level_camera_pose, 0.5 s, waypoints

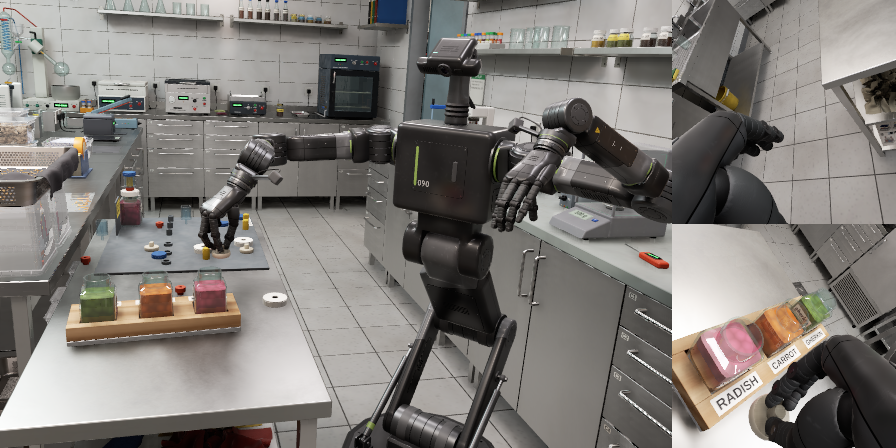R -247 427 1331, -2 100 2, -72 0 -69, 8, tips 14 33 124, 24 53 126, 6 60 123, -10 43 56, -21 42 51. L 364 281 1126, 0 100 0, 78 0 63, 96, tips 15 12 123, 21 -106 124, 4 -106 125, -13 -107 122, -28 -104 102. Base. Camera 585, 1 26 96, 100 -5 0
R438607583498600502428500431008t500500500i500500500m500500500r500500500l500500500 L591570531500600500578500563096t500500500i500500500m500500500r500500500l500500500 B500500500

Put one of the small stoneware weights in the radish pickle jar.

R436604560496600502433499426000t502508498i499494498r500500501
